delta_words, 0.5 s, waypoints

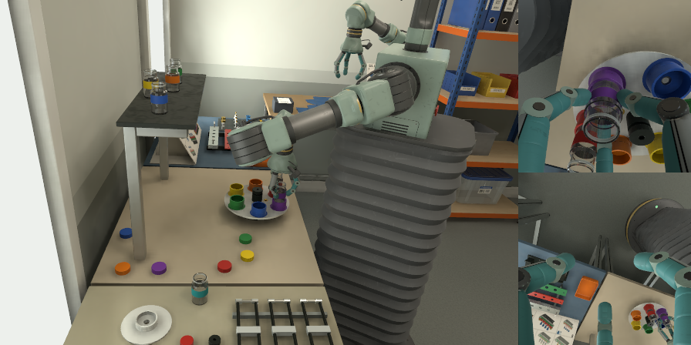R 392 317 1622, 0 100 0, -4 0 -100, 73, tips 0 -44 146, 39 22 146, -38 22 146. L 117 616 1117, 4 100 7, -58 8 -81, 34, tips 0 23 147, 21 -12 146, -23 -13 146. Base. Camera 1539, 3 44 90, 100 -7 0

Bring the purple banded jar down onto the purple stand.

R right 0 open 1t500499500i501501500m500500500 L down 5 close 15t500485493i483512491m517509492 B500500500
